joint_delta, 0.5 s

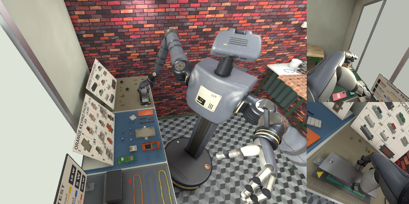R joints 61 131 -134 119 -49 -20 143, 94 -564 904, 0 -1 -100, 82 -58 1, 41, tips 15 19 124, 23 75 125, 6 76 125, -10 42 60, -21 39 55. L joints 73 68 -33 143 -142 88 -60, 483 245 1409, 80 -46 -38, -58 -73 -35, 96, tips 15 12 123, 21 -106 124, 4 -106 125, -13 -107 122, -28 -104 102. Torso joints 799. Base. Camera 723 191 1805, -49 -49 -72, -72 70 1

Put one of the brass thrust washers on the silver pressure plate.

R486510517509505507498511t500494501i501504500m500504501r500499506l501500504 L499501501500500498500500 B500500500
